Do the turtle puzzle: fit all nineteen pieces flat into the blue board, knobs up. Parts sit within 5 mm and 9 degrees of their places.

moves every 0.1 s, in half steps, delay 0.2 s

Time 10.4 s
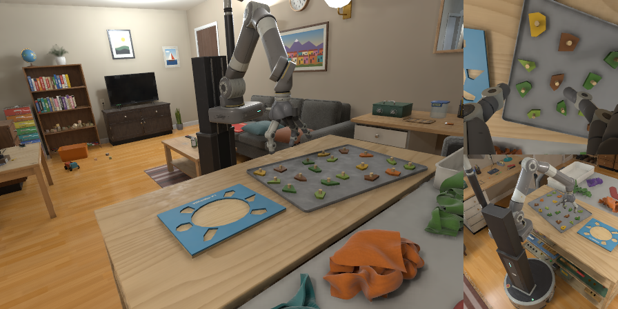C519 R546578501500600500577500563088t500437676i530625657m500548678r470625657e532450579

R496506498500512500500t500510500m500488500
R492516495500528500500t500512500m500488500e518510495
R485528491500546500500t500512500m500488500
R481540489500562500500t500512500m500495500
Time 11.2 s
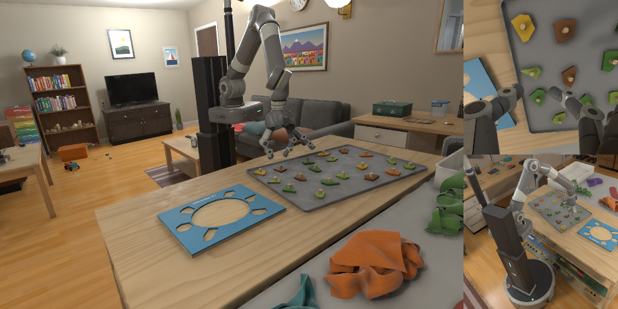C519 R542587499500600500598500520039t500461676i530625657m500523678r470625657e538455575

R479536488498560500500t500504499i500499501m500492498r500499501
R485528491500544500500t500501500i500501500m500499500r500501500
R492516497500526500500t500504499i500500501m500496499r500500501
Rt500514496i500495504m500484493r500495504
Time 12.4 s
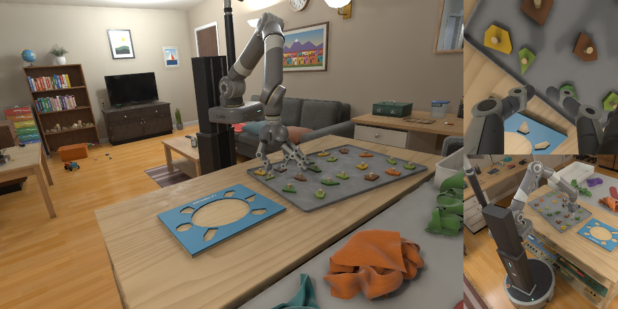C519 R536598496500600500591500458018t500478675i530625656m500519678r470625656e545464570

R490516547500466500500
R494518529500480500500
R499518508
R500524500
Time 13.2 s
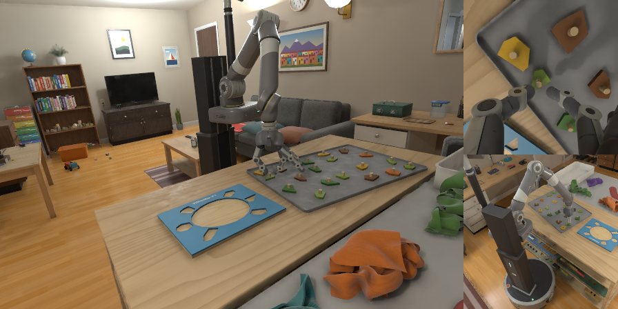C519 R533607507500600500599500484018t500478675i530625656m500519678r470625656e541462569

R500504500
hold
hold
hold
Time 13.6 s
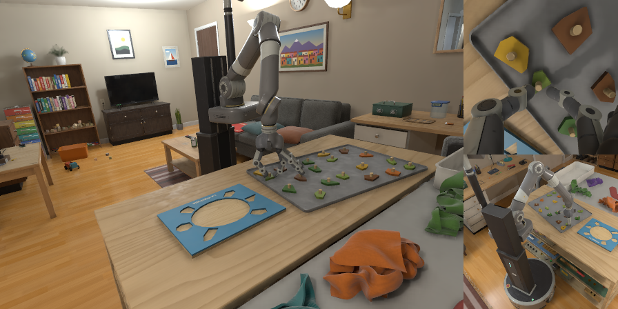C519 R533609507500600500599500484018t500478675i530625656m500519678r470625656e541463568

R500502500
R500504500
hold
hold
hold
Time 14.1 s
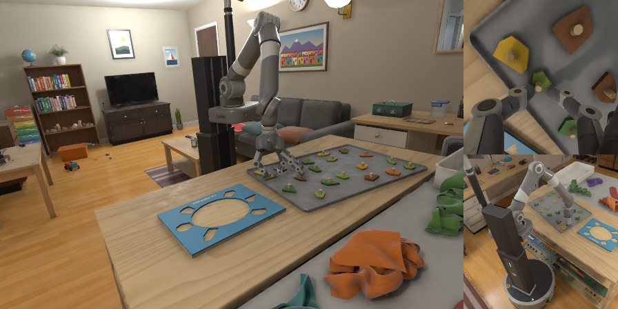C519 R533610507500600500599500484018t500478675i530625656m500519678r470625656e541463568

R500502500
R500504500
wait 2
R500504500t500499501e506504500
Re506506500
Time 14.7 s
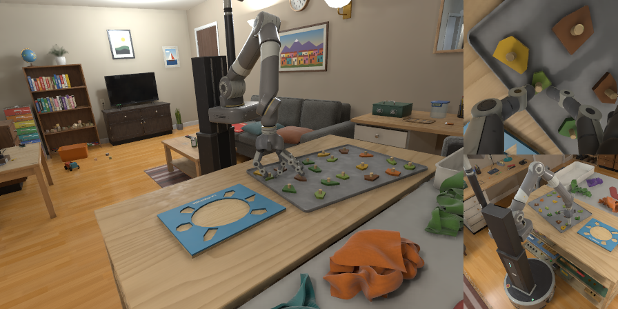C519 R533610507500600500599500484018t500478675i530625656m500519678r470625656e541464567

R500504500
hold
hold
R500496500t500501500i500499501m500498500r500499501
R500490500t500504499i500496504m500494498r500496504
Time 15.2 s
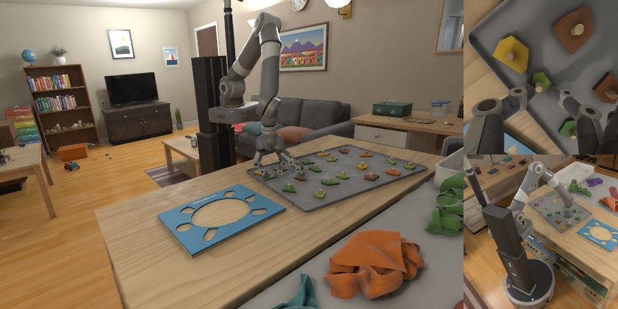C519 R533610506500600500599500484018t500478676i530625656m500519678r470625656e542464568

Rt500507497i500493506m500489496r500493506
R500500500t500509497i500493506m500487495r500493506
R500502500t500501501i500503497m500502502r500503497
Rt500500502m500503504
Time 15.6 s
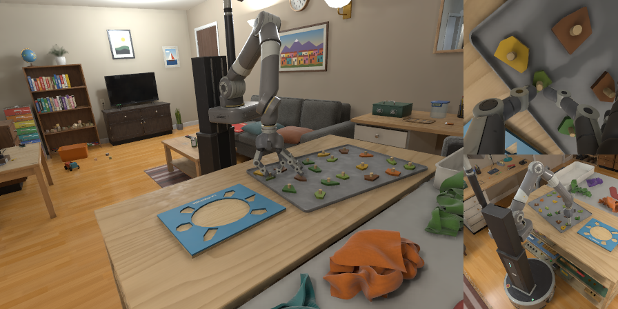C519 R533609507500600500599500484006t500482674i530620661m500512675r470620661e542463568

Rt500500502m500503504
Rt500503501m500498501
Rt500504500m500496500
Rt500504500m500495500
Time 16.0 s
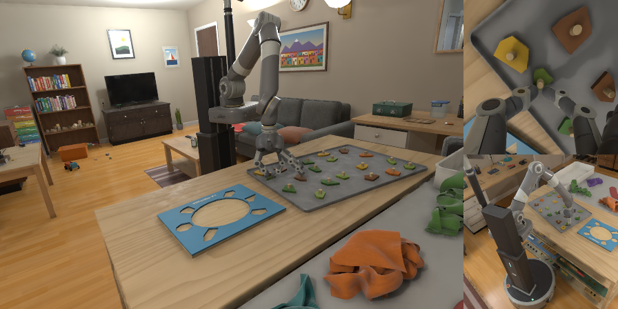C519 R533609507500600500599500484005t500484675i530624657m500512678r470624657e542463568

Rt500501500m500499500
Rt500503499i500498502m500496498r500498502
Rt500507497i500494505m500491495r500494505
R500500500t500509496i500493506m500489495r500493506
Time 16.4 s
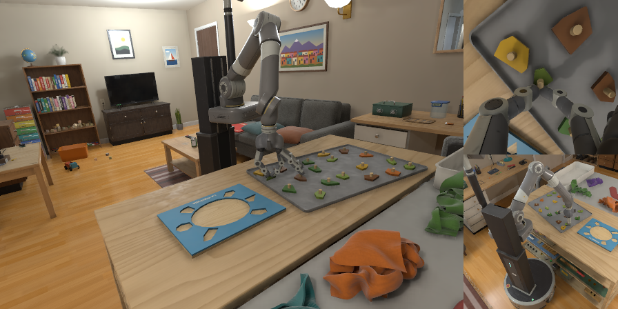C519 R533609507500600500599500484000t500486676i530625657m500509678r470625657e541463568

Ri500492506r500492506
Ri500492506r500492506
Ri500492506m500490496r500492506
R500498500t500506498i500495503m500491497r500495503
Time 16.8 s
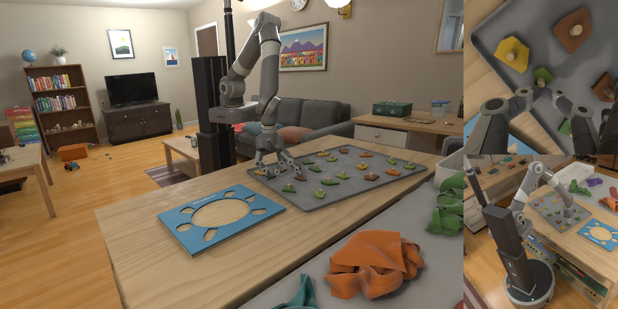C519 R533609507500600500599500484000t500489675i530616663m500507676r470616663e542463568

R500494500t500500499i500503498m500499499r500503498
R500486500t500492501i500511492m500509501r500511492
R500474500t500490501i500512491m500513501r500512491
R500464496i500509493r500509493
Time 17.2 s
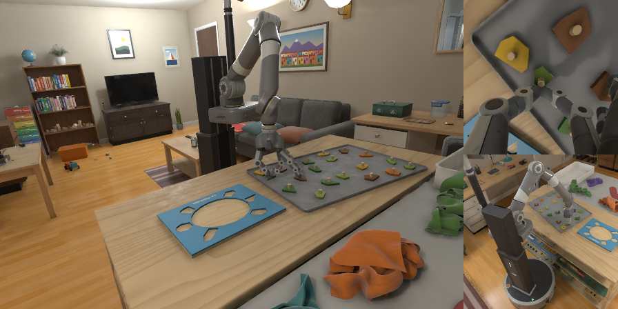C519 R533608507500600500599500484000t500487675i530613666m500508677r470613666e541463569

R499456490
R499462488
R499480492
hold
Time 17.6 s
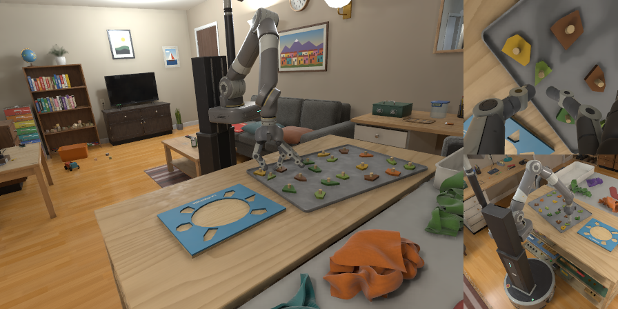C519 R533600505500600499599500484018t500479676i530625657m500520678r470625657e540459572

hold
hold
R502520520500508500500
R505540536500514500500
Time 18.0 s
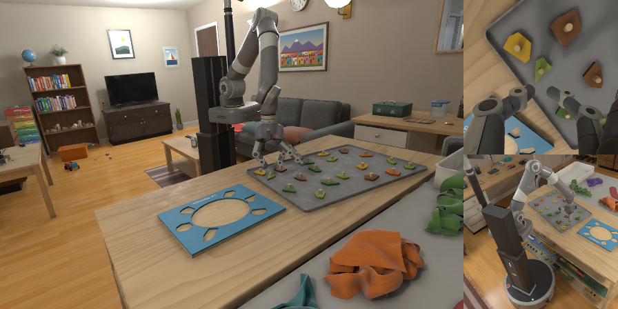C519 R533599504500600500599500484019t500478676i530625657m500520678r470625657e540458573

R504542528
R501532514500502500500
R498522504
R500516502
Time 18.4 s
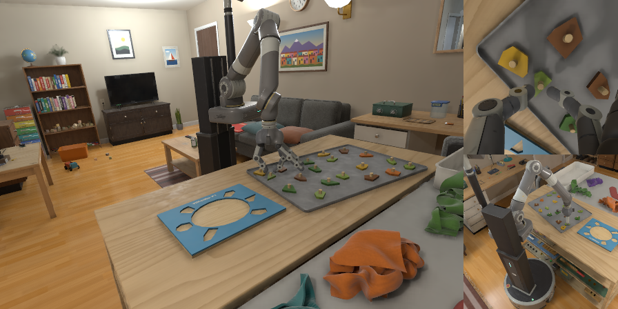C519 R534606510500600500598500478019t500478676i530625657m500520678r470625657e541460572

R502510502e508508495
R500504500
R500502500
hold
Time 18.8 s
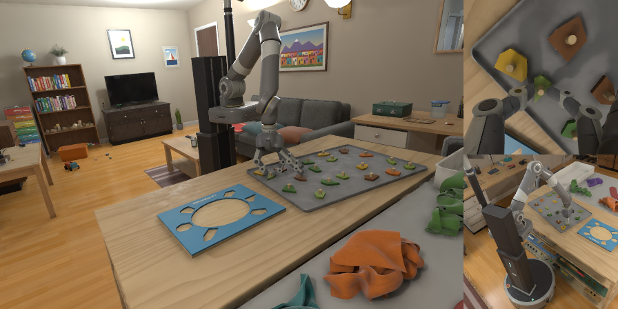C519 R534609510500600500597500478018t500478676i530625657m500520678r470625657e542462570

hold
R500504500m500501501
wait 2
R498500500t500503499m500499500
R498496500t500506498i500497502m500494498r500497502
R500498500t500508497i500493506m500489496r500493506
Rt500509497i500493506m500487496r500493506
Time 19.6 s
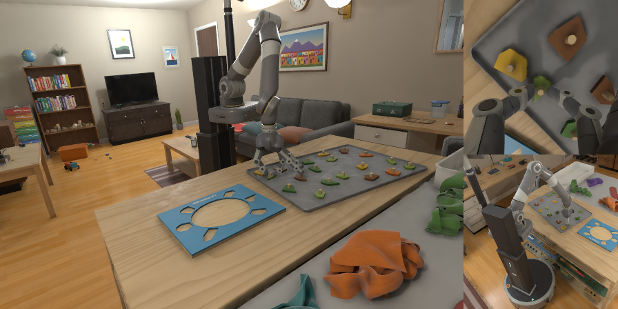C519 R534609510500600500597500478018t500478676i530625657m500520678r470625657e542462570

R500502500i500492506r500492506
Rt500507498i500492506m500491497r500492506
Rt500508498i500492506m500490496r500492506
Ri500492505r500492505
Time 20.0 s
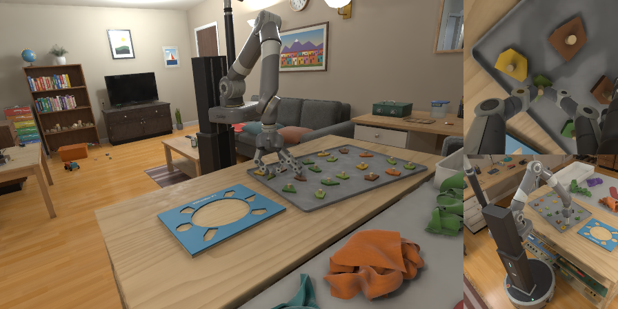C519 R534609510500600500597500478007t500483674i530617664m500514676r470617664e542462570

R500498500i500492505r500492505
R500486500i500494504m500489496r500494504
R500474500500502500500i500493504r500493504
R498462494500512500500i500496502r500496502
